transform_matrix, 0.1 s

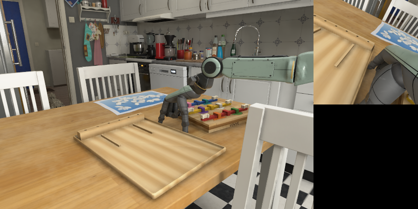R 593 -88 19, 11 22 -97, 90 -44 0, 76, tips 17 -8 148, 18 120 150, 8 52 90, -13 48 80. Camera 376 633 321, 34 -90 -28, -94 -35 -2
matrix: 0.426 0.898 0.109 0.593 0.870 -0.440 0.223 -0.088 0.249 0.000 -0.969 0.019; gripper: 0.076; thumb: 0.017 -0.008 0.148; index: 0.018 0.120 0.150; middle: 0.008 0.052 0.090; ring: -0.013 0.048 0.080

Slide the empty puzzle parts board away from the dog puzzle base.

matrix: 0.430 0.896 0.110 0.604 0.868 -0.444 0.223 -0.063 0.249 0.000 -0.968 0.019; thumb: 0.020 -0.008 0.149; index: 0.019 0.120 0.150; ring: -0.013 0.049 0.079
